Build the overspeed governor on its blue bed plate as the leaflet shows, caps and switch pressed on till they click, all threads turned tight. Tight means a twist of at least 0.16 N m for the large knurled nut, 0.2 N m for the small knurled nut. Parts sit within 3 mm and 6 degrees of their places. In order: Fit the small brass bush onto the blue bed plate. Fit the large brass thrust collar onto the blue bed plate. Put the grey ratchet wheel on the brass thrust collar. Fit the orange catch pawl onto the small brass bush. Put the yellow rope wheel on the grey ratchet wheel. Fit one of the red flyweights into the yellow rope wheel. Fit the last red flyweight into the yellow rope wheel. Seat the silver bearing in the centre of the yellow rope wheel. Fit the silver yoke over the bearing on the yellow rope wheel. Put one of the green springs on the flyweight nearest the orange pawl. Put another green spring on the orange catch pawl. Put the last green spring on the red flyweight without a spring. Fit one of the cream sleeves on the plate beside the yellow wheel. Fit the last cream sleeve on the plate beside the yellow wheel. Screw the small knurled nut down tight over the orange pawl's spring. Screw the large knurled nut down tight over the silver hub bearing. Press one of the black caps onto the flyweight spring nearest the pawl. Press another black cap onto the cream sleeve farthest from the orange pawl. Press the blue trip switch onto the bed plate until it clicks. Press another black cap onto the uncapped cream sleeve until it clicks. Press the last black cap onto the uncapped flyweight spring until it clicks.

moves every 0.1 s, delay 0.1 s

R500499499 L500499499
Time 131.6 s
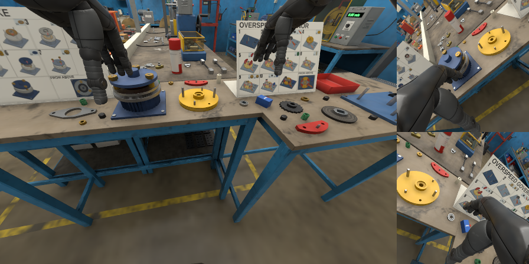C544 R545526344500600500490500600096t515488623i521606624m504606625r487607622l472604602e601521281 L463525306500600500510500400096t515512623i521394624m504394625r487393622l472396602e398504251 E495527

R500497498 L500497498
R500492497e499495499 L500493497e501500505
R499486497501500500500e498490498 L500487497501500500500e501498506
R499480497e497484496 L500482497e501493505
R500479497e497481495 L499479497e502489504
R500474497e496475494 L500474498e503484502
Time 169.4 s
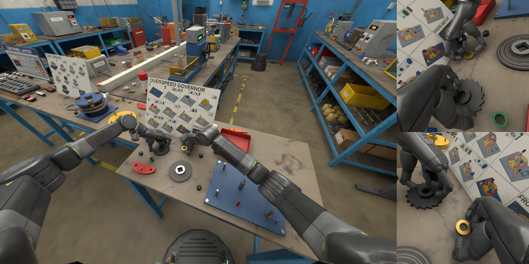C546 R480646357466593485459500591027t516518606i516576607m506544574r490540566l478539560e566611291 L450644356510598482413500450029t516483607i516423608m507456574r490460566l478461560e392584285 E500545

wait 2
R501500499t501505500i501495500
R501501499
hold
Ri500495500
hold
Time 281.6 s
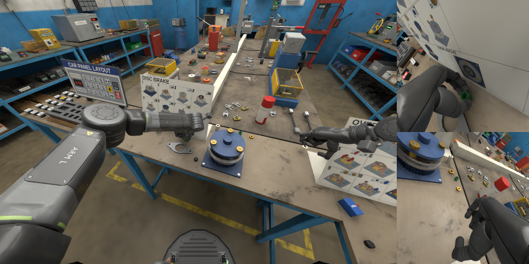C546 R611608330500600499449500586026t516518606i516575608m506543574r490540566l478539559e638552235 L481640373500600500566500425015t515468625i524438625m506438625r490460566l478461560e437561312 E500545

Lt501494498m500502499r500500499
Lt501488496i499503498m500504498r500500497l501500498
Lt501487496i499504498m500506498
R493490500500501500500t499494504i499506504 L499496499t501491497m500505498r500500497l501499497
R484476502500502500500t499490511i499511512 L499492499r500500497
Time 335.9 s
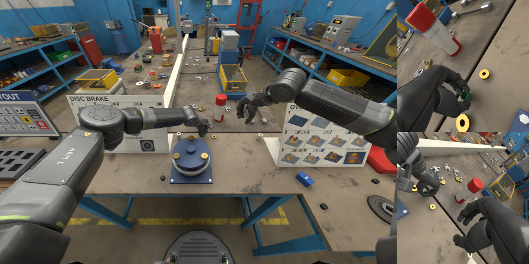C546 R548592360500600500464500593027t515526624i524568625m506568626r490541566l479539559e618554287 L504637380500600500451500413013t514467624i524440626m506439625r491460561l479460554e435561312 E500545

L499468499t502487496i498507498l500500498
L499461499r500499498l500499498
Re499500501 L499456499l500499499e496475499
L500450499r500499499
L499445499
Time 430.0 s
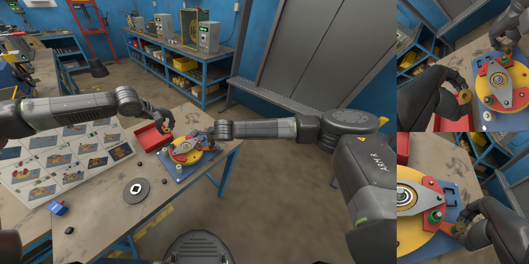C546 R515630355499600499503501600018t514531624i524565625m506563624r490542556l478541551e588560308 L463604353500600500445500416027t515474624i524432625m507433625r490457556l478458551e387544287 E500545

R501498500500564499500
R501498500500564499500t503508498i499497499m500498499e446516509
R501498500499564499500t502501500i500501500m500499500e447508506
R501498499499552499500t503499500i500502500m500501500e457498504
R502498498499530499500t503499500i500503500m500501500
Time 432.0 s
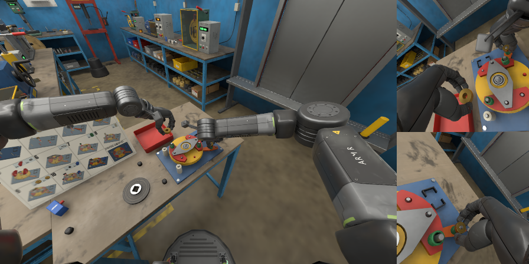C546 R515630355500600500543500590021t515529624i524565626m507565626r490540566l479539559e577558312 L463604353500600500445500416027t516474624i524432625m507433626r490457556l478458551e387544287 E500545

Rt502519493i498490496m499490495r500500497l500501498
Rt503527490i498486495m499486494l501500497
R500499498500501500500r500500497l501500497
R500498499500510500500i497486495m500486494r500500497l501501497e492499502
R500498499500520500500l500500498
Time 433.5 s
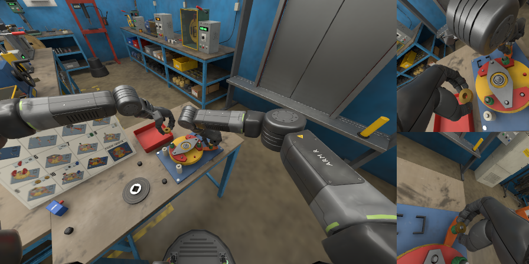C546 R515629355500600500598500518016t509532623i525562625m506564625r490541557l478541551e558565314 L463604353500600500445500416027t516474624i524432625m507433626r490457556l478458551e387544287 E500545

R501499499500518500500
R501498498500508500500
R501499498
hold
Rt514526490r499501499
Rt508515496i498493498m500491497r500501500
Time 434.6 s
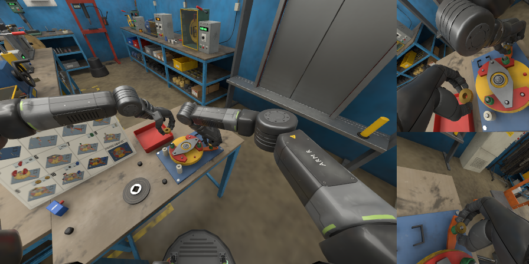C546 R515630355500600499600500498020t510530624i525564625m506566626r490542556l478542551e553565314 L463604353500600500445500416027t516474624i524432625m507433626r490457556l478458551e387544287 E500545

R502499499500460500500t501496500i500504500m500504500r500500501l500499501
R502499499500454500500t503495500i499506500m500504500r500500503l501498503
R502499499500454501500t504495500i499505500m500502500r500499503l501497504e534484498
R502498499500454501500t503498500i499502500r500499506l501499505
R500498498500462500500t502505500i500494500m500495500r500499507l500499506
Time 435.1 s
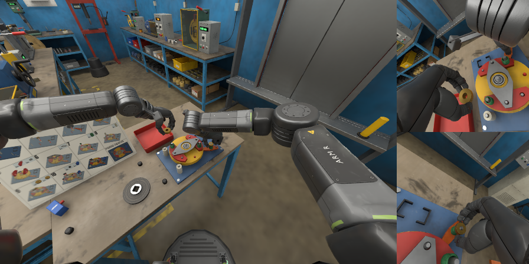C546 R515630356500600499582500557029t513525624i524569626m506569625r490541559l479540554e565559314 L464604353500600500445500416027t516474624i524432625m507433626r490457556l478458551e387544287 E500545

R499500497500479500500t501505500i500494500m500495500
R498499498t500504500i500494500m500495500
Rt500504501i500498500m500495500
Rt500501500m500500499
R500499498t501508498i499493498m500495498r500500499l501500499
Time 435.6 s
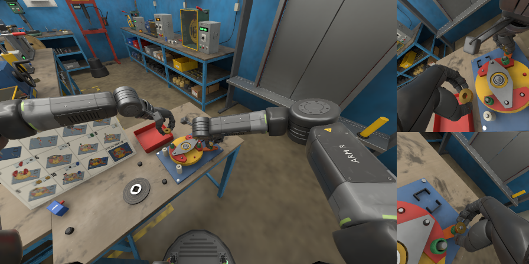C546 R515630355501600500558500581021t515529625i524565626m506564626r490540566l478539560e572557313 L463605353500600500445500416027t516474624i524432625m507433626r490457556l478458551e387545287 E500545

Rt502518493i498488496m499490495r500500497l501500497 Lt499487497
Rt503526490i497484494m499485494
R500499499500505500500r500500497l501500497
R500498499500515500500t503525490i497483494r500500497l501501497e488502502
R500498499500523500500t502523491i498485495m500488495 Lt502487497i499507498m500506498
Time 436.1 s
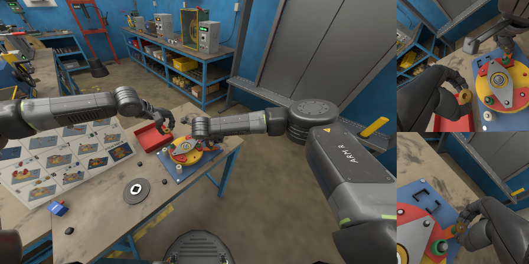C546 R515630355500600499562500579017t515531624i524563625m505563625r490540562l479539556e572557313 L463605353500600500445500416027t514474624i524432625m507433626r490457556l478458551e387545287 E500545

R500498499500527500500t503518494i498488496m500490496r500500497l500500498
R500498498500528500500t505521493i498487496m500488495l500500498
R500498498500529500500t508524491i497487495m500486494r500501497l500500498e477507502
R501498498500529500500t510525490i497486495m499485493l500501498
R501498498500529500500m499484493
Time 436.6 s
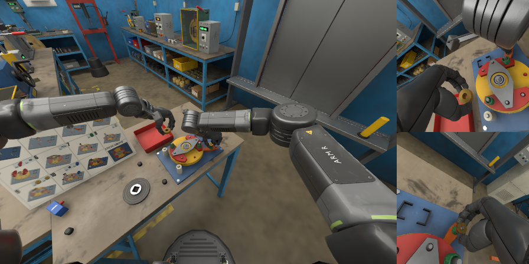C546 R515630355500600500591500542016t508532623i524561625m507565625r490541558l479540553e562560314 L463604353500600500445500416027t515474624i524432625m507433626r490457556l478458551e387544286 E500545

R501498498500529500500t513525491i497488496r500501499l500501499
R501498498500528500500
R500498498500524500500t516525491m499483493r499501499l500501499
R500498499t517525491i497486495r499501499
R500498499500505500500
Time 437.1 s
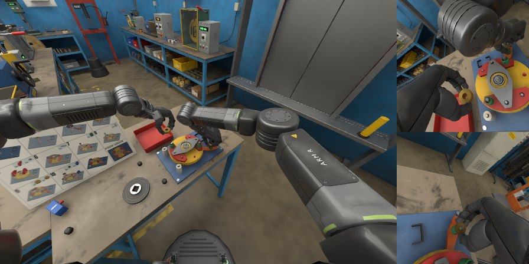C546 R515629355501600500600499500014t506533623i524561625m506563625r490542557l478541551e553564314 L463604353500600500445500416027t515474624i524432625m507433626r490457556l478458551e387544287 E500545

Rt519525490i497485494m499486493r500501499
hold
Rt515521493i497488495m500489495
Rt506508499i498495499m501496499
R501498501t499499500i499500500m501501501
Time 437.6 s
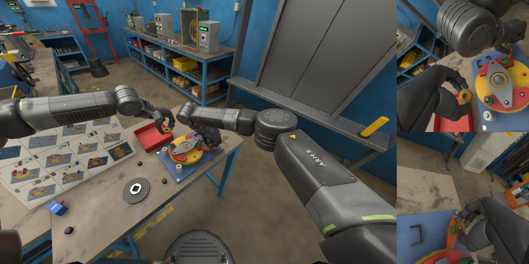C546 R515629355501600499600499498014t508533623i526562625m505561624r490543556l478541551e552565314 L463604353500600500445500416027t515474624i524432625m507433626r490457556l478458551e387544287 E500545

R502498501t499498500i499500500m500502500 Lt503486497
R503499500t500498500i499501500m500502500
Rt501498500i499502500m500502500
Rt502495500i500506500m500505500r500499501l500500501
Rt506493501i499506500m500505500r500500503l500499504
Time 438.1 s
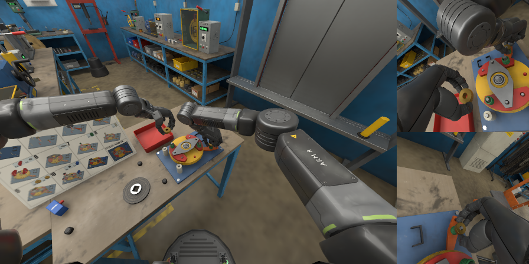C546 R515629355501600499600499498021t506529623i525565626m506565625r490543556l478541551e553565314 L463604353500600500445500416026t516474624i524432625m507433626r490457556l478458551e387544287 E500545

Rt508494501r500499503l501497504 Lt500487497
Rt506497501r500498506l501498505
R504492498500499500500t503500501r500500504l500500503e505490500 L503498498500495500500
R509477495500496500500r500500504l500500503e513474502 L509497496500484500500
R521469489501491501500t501501500r500500502e530460502 L514498495500475500500
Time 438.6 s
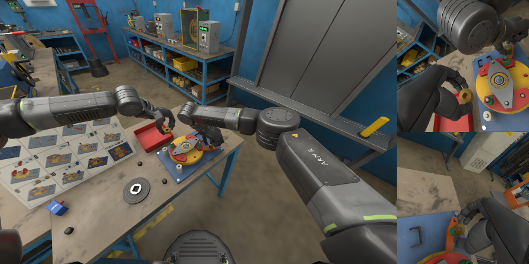C546 R516628355501600499600499499031t514523624i524570626m506570625r490541562l478539557e554564314 L464604353500600500449500414027t516474624i524432625m507433626r490457556l478458551e388544287 E500545

R538474479500483500500r500500502l501500502e550460497 L516500495500470501500
R551483472500476500500r500500502e562459490 L515501496500468501500
R558486468499469500500e571464481 L514503496501465500500
R561487466499465500500r500499501l500500501e578471470 L513504496501463500500
R562487464499463500500r500499501e584482458 L512504496500462500500
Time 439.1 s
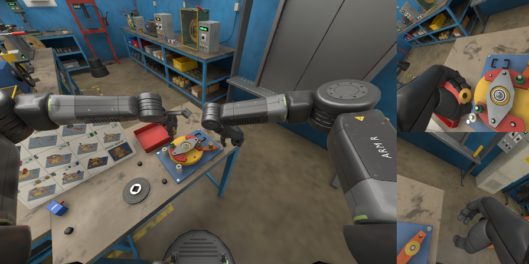C546 R541617342500600500590500543031t515524624i524570626m506570625r490541565l479539559e588541308 L471606351500600500509500400026t516474624i524432625m507433626r490457556l478458551e400542298 E500545

R560490464499465500500e581492448 L512505496500461500500
R548498470499474500500 L512505496500461500500
R534508478500483500500 L511505496500461501500
R517509488500491499500 L510506497499460501500
R505504495 L509507497500461500500e545502513
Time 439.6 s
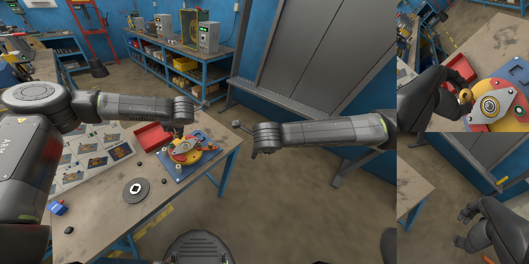C546 R562617331500600500566500575031t515524624i524570626m506570625r490540566l478539560e614541290 L476608350500600500565500424026t516474624i524432625m507433626r490457556l478458551e416544307 E500545

L509507497500461500500e545491509
L508506497500461500500e543495507
L510508496500461500500e539503505
L510511495500461500500e536505503
L508512496500465500500e533505502
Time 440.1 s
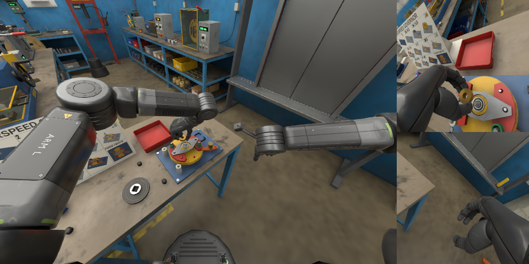C546 R563617330500600500565500576031t515524624i524570626m506570625r490540566l478539560e616541288 L481613349500600500598500482026t516474624i524432625m507433626r490457556l478458551e437544312 E500545

L505512497500470500500e527505501
L502509498500481500500e515506500
hold
R499499499 L499500499
hold
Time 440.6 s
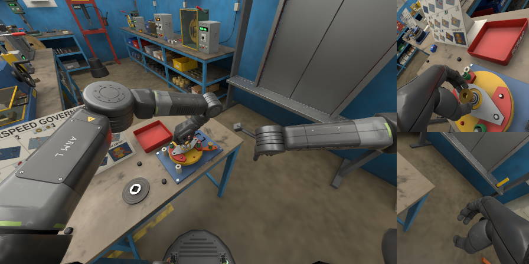C546 R562617330500600500565500576031t515524624i524570626m506570625r490540566l478539560e616541288 L484617348499600500598501519026t516474624i524432625m507433626r490457556l478458551e447546312 E500545

hold
hold
hold
R498499500 L498499500
hold
hold
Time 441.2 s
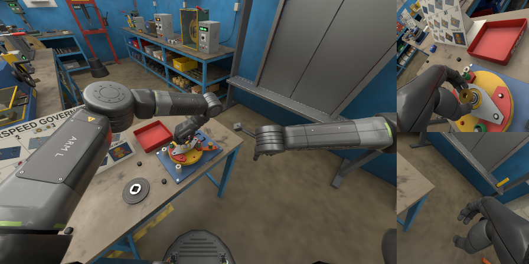C546 R562617330500600500565500576031t515524624i524570626m506570625r490540566l478539560e616541288 L484617349500600500598501518026t516474624i524432625m507433626r490457556l478458551e447547312 E500545

hold
L498499498501500499500
L498500497501500497500
L498502498
L498504499
L499505499
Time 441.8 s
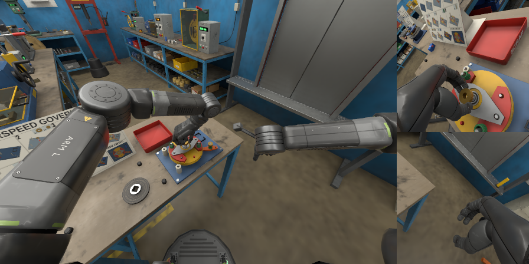C546 R562617330500600500565500576031t515524624i524570626m506570625r490540566l478539560e616541288 L483618348502600501598498518026t516474624i524432625m507433626r490457556l478458551e445547312 E500545

L499505499
L499504498
L499503498
L499502499
L499502499t499487497
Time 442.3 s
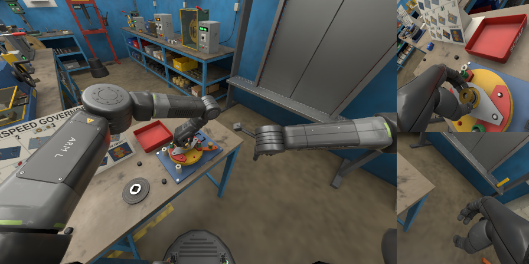C546 R562617330500600500565500576031t515524624i524570626m506570625r490540566l478539560e616541288 L483621348502600501598498518027t516474624i524432625m507433626r490457556l478458551e446548312 E500545

hold
hold
L498500499500524500500
L498500499500549500500e479482498
L498500499500563500500
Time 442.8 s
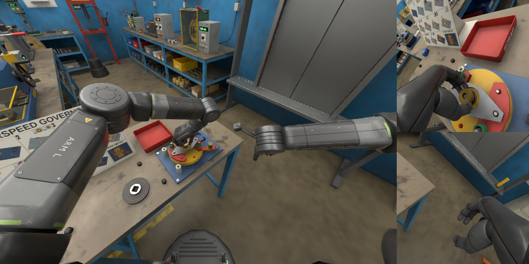C546 R562617330500600500565500576031t515524624i524570626m506570625r490540566l478539560e615541288 L483621349502600500599498486026t515474625i524432625m507433625r490457556l478458551e442545312 E500545

L498500499500563500500e468479495
L498500499500563500500
L498500499500563500500e458485490
R499499499 L499500499500564500500
L499500499500564500500e453491484
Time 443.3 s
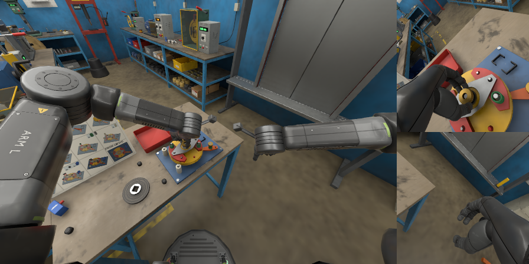C546 R562618330500600500565500576031t515524624i524570626m506570625r490540566l478539560e616542288 L483621349500600498543498410026t515474625i524432625m507433625r490457556l478458551e427538309 E500545

L499500499500563500500
L499500499500560500500e464492483
L499500499500547499500
L499500499500532499500
L499500498500522499500e501489497
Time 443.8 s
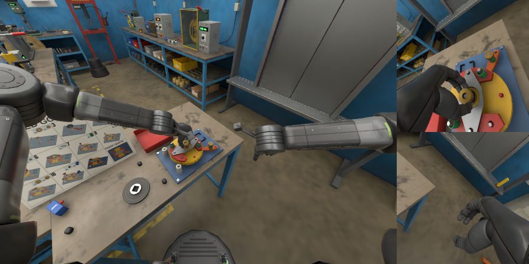C546 R563617330500600500565500576031t515524624i524570626m506570625r490540566l478539560e616541288 L483621349498600499449498414026t515474624i524432625m507433625r490457556l478458551e409533301 E500545

L499500498499520500500
L499500498499520500500e514481500
L499500499500520500500e505494500
L499500499500521500500e489516500
L499500499500522500500e476538500
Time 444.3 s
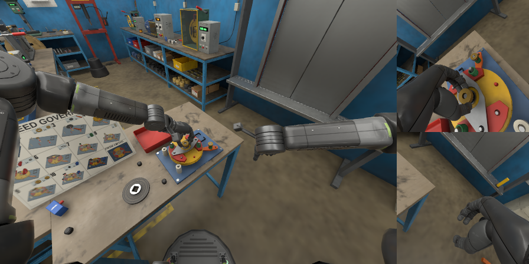C546 R562617330500600500565500576031t515524624i524570626m506570625r490540566l478539560e616541288 L483621349498600500422498437026t514474624i524432625m507433626r490457556l478458551e411527300 E500545

L499500499499523500500t502487497e475549500
L499500499499524500500e482548500
L499500499500524499500e489545500
Re500500500 L500500499500528500500e497546501
L500499499500538500500e508551505
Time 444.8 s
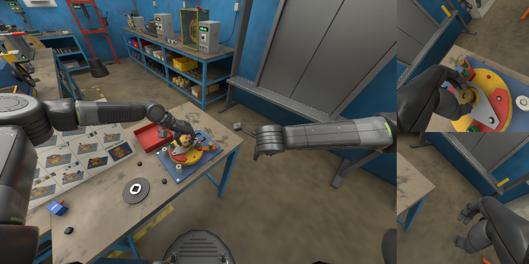C546 R562617330501600500565500576031t515524624i524570626m506570625r490540566l478539560e616541288 L483621349498600501404498473026t515474625i524432625m506433625r490457556l478458551e402547300 E500545

L500500499500548501500e524545511
L500500498500556500500
L500500498500561500500t500489498i499505499m500505499
L500500498500564501500t500496499i500502499m500502499e562500522
L500500498500561501500t500501500i500499500m500499500
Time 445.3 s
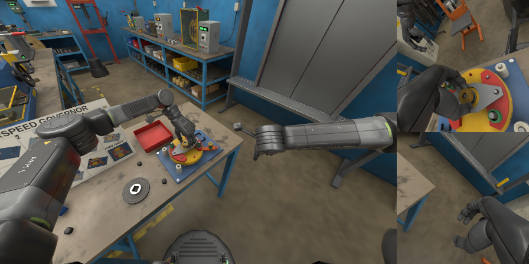C546 R562617330501600500565500576031t515524624i524570626m506570625r490540566l478539560e616541288 L484621349500600502420499559027t515474625i524432625m506433626r490457556l478458551e415565306 E500545

L500499498500542501500t500501500i500498500m500498500
L499499498500519501500t500501500i500498500m500497500
L498499499t499501499i500497500m500497500
Li500499500
Li500501500
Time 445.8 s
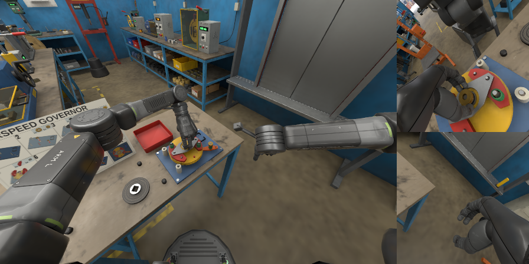C546 R562617330500600500565500576031t515524624i524570626m506570625r490540566l478539560e616541288 L484621348500600502457498590034t516478625i524429625m506430625r490457556l478458551e432564311 E500545

L499499500500489500500
L499499500499466500500e468501493
L497500499499446499500
R498498499500500500500 L496499499500438499500i500499500m500499500r500501502l500502502
L497498498500439499500r500500503l500502504e443498477
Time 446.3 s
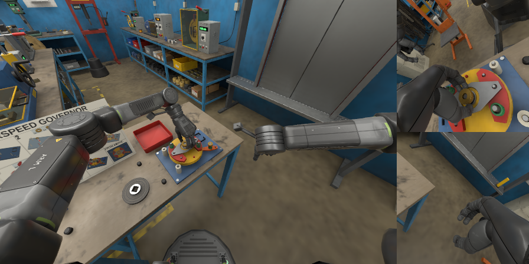C546 R562617330500600500565500576031t515524624i524570626m506570625r490540566l478539560e616541288 L483622349499600501418499558033t515478624i524431625m506429625r490457556l478458551e420565308 E500545

L500497498500444498500i500499501r500501503l500501503e455489480
L501498499501450498500l501500502e465479483
R501500499 L501499499501457499500r500500502l501500502
L500498499500463499500r500500502
L500498499500467499500
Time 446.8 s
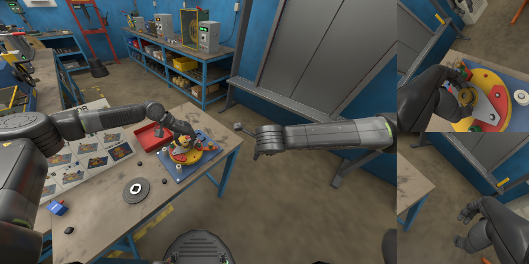C546 R563617330500600500565500576031t515524624i524570626m506570625r490540566l478539560e616541288 L483622349499600500404499473034t515478624i524429626m506428625r490458560l478460555e400558299 E500545

L500499499500469499500r500500502l500500502e499477499
L500499498500468500500i500499500r500500502
L500499498500468500500r500500502
L500499499500467500500r500500502l501500502
L500499500500465500500e508505506
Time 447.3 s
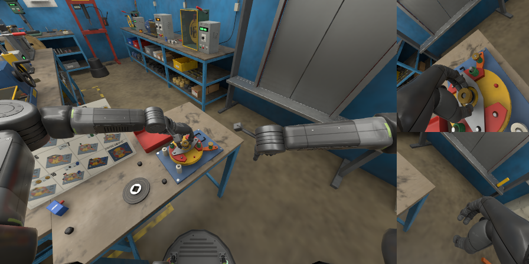C546 R563617330500600500565500576031t515524624i524570626m506570625r490540566l478539560e616542288 L483622348500600500432500427035t515478624i524429626m506428625r490458563l478460558e399550298 E500545

L500498500500458500500
L500498499501450500500r500501501l500501501e526508515
L500499499501444500500
L500499499500439500500r500501501e545509521
L500499499500437500500
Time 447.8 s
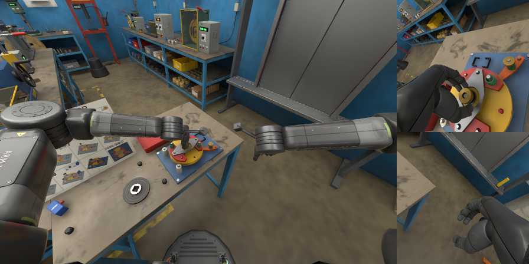C546 R563617330500600500565500576031t515524624i524570626m506570625r490540566l478539560e616542288 L483622349501600500508500400035t515478624i524428626m506428625r490459565l478461560e408554304 E500545

L500499499500437501500e553511517
L500500498499436501500e555504514
L500500498499437501500i500502500m500501500e553496510
L499499498499436500500t500496501i500506500m500505500e551491507
L499498499499438500500
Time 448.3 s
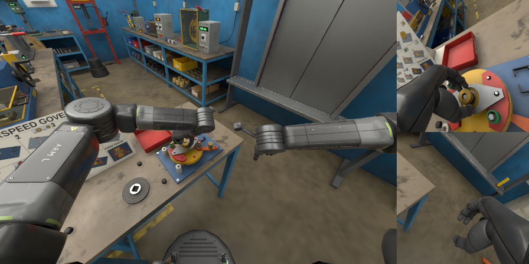C546 R562617330500600500565500576031t515524624i524570626m506570625r490540566l478539560e616541288 L483622349500600501592500461034t515478624i524429626m506429625r490460566l478461560e432556312 E500545

L499498499500471500500t500496500i500506500m500505500
L499500498500519500500i499502499m500502499
L498499498500552500500t500493498i499504499m500504498r500500499l501499499
L499499498500562500500t500487497i499506498m500506497r500500497l501500497e465480496
L499499498500562501500t500485496i499508498m500507498l501500497
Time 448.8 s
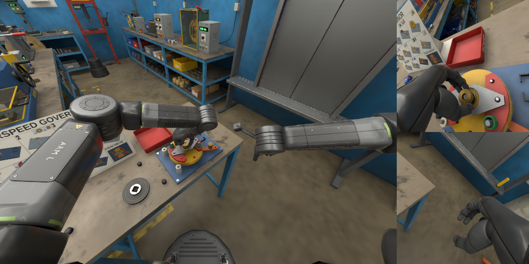C546 R562618330500600500565500576031t515524624i524570626m506570625r490540566l478539560e616542288 L483622349500600500590500457028t516476625i524433626m506433625r490459565l479461559e436554312 E500545

L499499499500562500500t499485496r500500497l501500497e457481490
L499499499500562500500r500500497l501499497
L499499499500562500500e449488482
L499499498500562500500r500500497l500500498
L499499498500560500500l500500498e459492480
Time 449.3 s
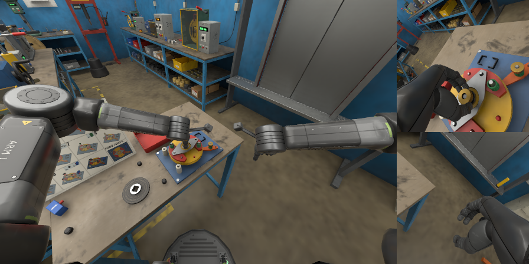C546 R562617330500600500565500576031t515524624i524570626m506570625r490540566l478539560e616541288 L483621349499600500504500400026t516474624i524433625m506432625r490460560l479460555e415546306 E500545

L499499498500552499500t500487497m500508497r500499497l500500498
L499499499500541499500
L499499498500532499500r500499498l500499499e493488494
L499499498500529499500
L499499499499528500500
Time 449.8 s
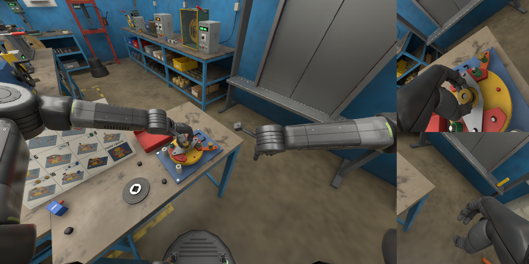C546 R563617330500600500565500576031t515524624i524570626m506570625r490540566l478539560e616541288 L483622348499600501433500425026t515474624i524433626m507432625r490459557l479460552e402541299 E500545

L499499499500528500500r500499499l500499499e497510500
L499499499500527500500e489530498
L499499499500527499500e489544499
L499498499500527499500e494543499
L499498499500534500500e505547503
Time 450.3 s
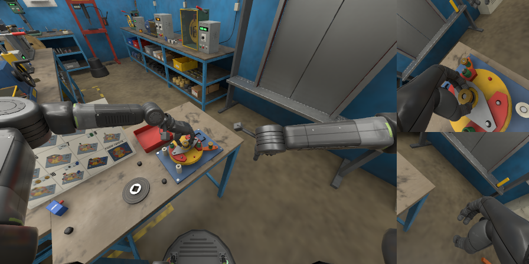C546 R563617330500600500565500576031t515524624i524570626m506570625r490540566l478539560e616542288 L484622349500600500407500464026t515474624i524434625m507432625r490458556l478459551e400549299 E500545

L499499499500544500500e518551507
L499499499500551500500
L499499499500557500500
L499499499501561501500t501492499i499505499m500505499
L499499499501562500500t500499500i500501500m500501500
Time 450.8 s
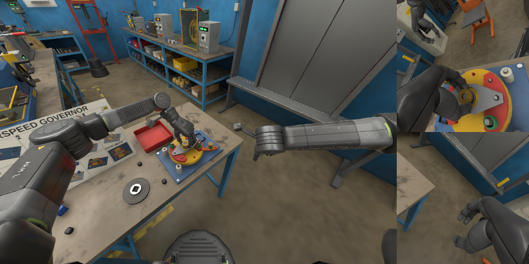C546 R563617330500600500565500576031t515524624i524570626m506570625r490540566l478539560e616542288 L483622349500600500411500545026t515474624i524434625m507432625r490458556l478459551e411568304 E500545

L499498498500554500500t500501500i500499500m500499500
L499498498500532501500t500501500i500498500m500498500
L499499499t499501500i500497500m500497500
Lt499501500i500497500m500497500
Lt498501499
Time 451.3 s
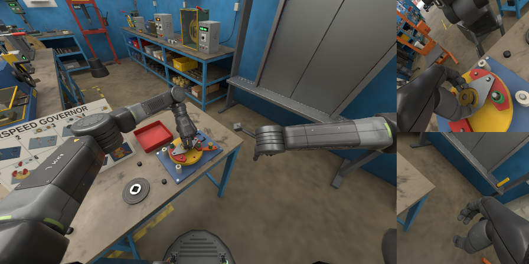C546 R562618330500600500565500576031t515524624i524570626m506570625r490540566l479539560e616542288 L483622348501600500452500587033t516478625i524431626m507430625r490458556l478459551e430567310 E500545

L499499499500499500500e500495501
L499499499500481500500
L499499500501457501500
L497499499500442500500
L497499499500437499500t501499500i500499500r500500503l500500502e440502477
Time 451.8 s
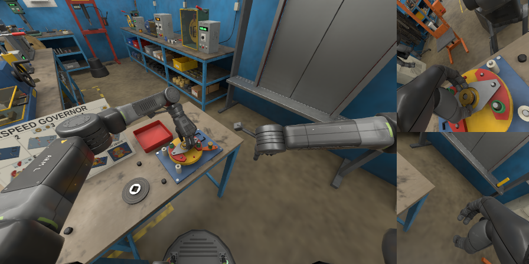C546 R562617330500600500565500576031t515524624i524570626m506570625r490540566l478539560e616541288 L483622349499600501423499564035t514479624i524430626m507428625r490458556l478459551e423567308 E500545

L498498498500442499500r500501504l500501503
L500498498501447499500r500503505l501502506e459483481
L501499499501452499500r500501506
L500498499501457498500l500500503
L500498499500462498500r500499503l500500502
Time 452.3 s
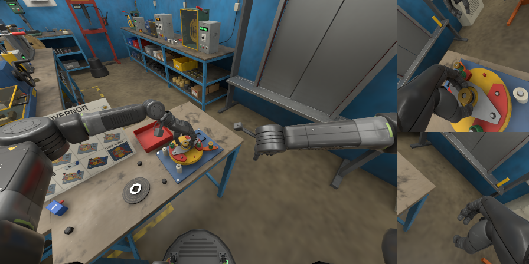C546 R563617330500600500565500576031t515524624i524570626m506570625r490540566l478539560e616541288 L483622349499600500403499476034t515478624i524429626m507428625r490460563l479461557e400562299 E500545

L500499498500463499500r500500502l500500502e492493495
L500499498500462500500e498503498
L500499498500461500500
L500498500500459500500
L500499500500454500500
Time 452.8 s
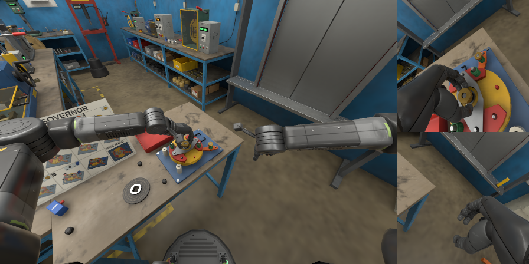C546 R563617330500600500565500576031t515524624i524570626m506570625r490540566l479539560e616542288 L483622348500600500438500421034t515478624i524429626m507428625r490460566l478460559e397561297 E500545

L500499500501447500500i499500500e525510515
L500500500501442500500
L500499500500439500500e547510522
L500498499500437500500
L500499498499437501500e555501519
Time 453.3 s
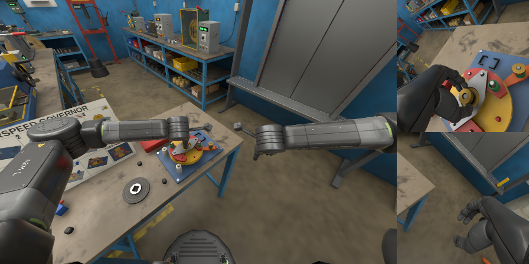C546 R563617330500600500565500576031t515524624i524570626m506570625r490540566l478539560e616541288 L483622349501600500529500404034t515478624i523429626m507428625r490460566l478460559e410566304 E500545

L500500498499438501500e557482518
L499499499499438502500i500501500m500501500e555465515
L499498498499438501500t500496501i500506500m500505500e552465510
L499497499499437501500m500505500e547480505
L499497499500468500500t500496500i500506500m500505500
